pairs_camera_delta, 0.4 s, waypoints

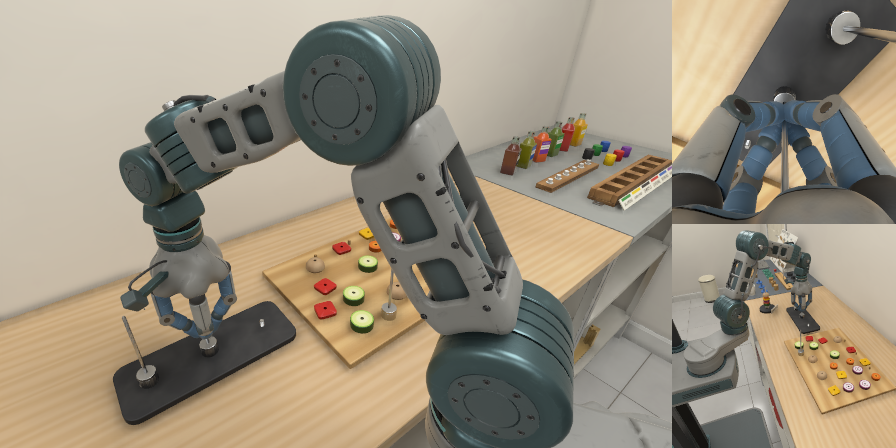R -207 158 595, 1 86 52, -46 -46 76, 0, tips 0 -9 157, 10 0 158, 0 10 158, -9 0 158. Base. Camera 516, -1 -86 -52

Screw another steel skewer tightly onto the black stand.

position x=+0 y=+0 z=+0 rotation rx=-0.2 ry=-35.5 rz=-21.5 grip=+38 thumb thumb_x=+0 thumb_y=-20 thumb_z=+0 index index_x=+20 index_y=+0 index_z=+0 middle middle_x=+0 middle_y=+20 middle_z=-1 ring ring_x=-21 ring_y=+0 ring_z=-1 | base forward=+0 left=+0 turn_left=+0.0
